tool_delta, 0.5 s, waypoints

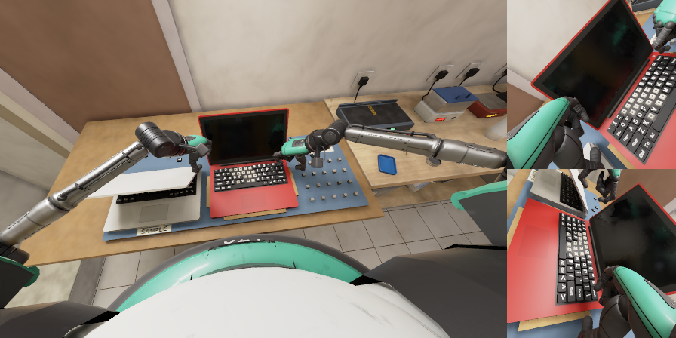R 133 545 354, 6 100 -6, -90 8 43, 28, tips 16 17 107, 16 77 108, 6 44 74, -10 40 66, -22 39 60. L -167 492 337, 4 99 -9, -27 -8 -96, 28, tips 16 -17 107, 16 -76 108, 6 -44 74, -10 -40 66, -22 -39 60. Base. Head -7 58. Camera 1464, 0 85 53, 100 0 0

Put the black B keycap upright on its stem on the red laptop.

R422448515496493571499t499500501i500500500m500500499l500500500 L395457533502492561500t500500500i500500500m500500500r500500500l500500500 B500500500 E500500
